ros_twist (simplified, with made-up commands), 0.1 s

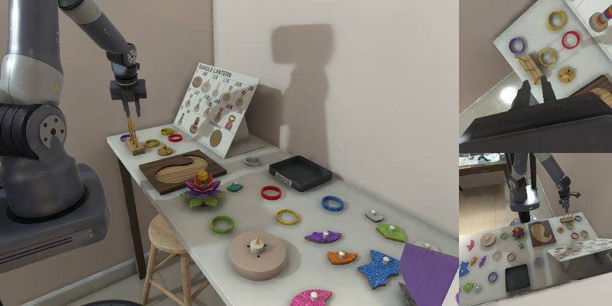R 343 355 954, 10 32 -94, 95 -31 0, 24. Base. Camera 127 -690 1286, 45 78 -44, 86 -50 0

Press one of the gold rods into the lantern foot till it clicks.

twist: {linear: {x: 0.000, y: 0.000, z: 0.000}, angular: {x: 0.00, y: 0.00, z: 0.00}}
gripper: {position: 0.024}
cmd_vel: {linear: {x: 0.000, y: 0.000}, angular: {z: 0.00}}
